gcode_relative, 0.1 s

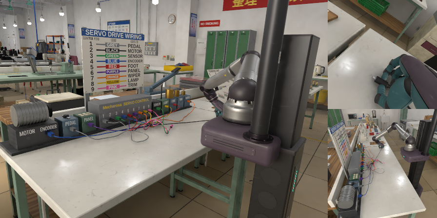R 348 -447 -5, 1 -17 -99, -100 -5 0, 3, tips 18 34 106, 19 58 108, 7 45 63, -10 43 56, -22 42 51. Base. Camera -268 855 403, 63 -74 -25, -75 -66 4

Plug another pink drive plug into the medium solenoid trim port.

G91 G1 X0.0 Y0.0 Z0.0 A0.0 B0.0 C0.0 S8.7
M100 (thumb) 0.0 -2.6 0.4
M100 (index) 0.2 2.0 -0.1
